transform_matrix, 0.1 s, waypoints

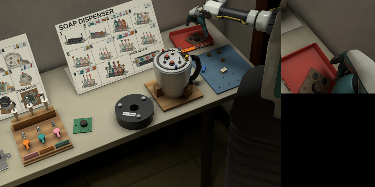R 454 -592 876, -1 1 -100, 89 -46 -1, 72, tips 15 -12 123, 16 106 124, 6 44 78, -10 40 66, -22 39 59. Base. Camera -34 1037 2150, 32 -64 -70, -93 -37 -7
matrix: 0.459 0.889 -0.006 0.454 0.889 -0.459 0.005 -0.592 0.002 -0.008 -1.000 0.876; gripper: 0.072; thumb: 0.015 -0.012 0.123; index: 0.016 0.106 0.124; middle: 0.006 0.044 0.078; ring: -0.010 0.040 0.066; little: -0.022 0.039 0.059
base: 0.000 0.000 0.000

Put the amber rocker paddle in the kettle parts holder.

matrix: 0.462 0.887 -0.006 0.454 0.887 -0.462 0.005 -0.592 0.002 -0.008 -1.000 0.876; thumb: 0.015 -0.013 0.123; middle: 0.006 0.044 0.074; ring: -0.010 0.040 0.065
base: 0.001 0.000 -0.001
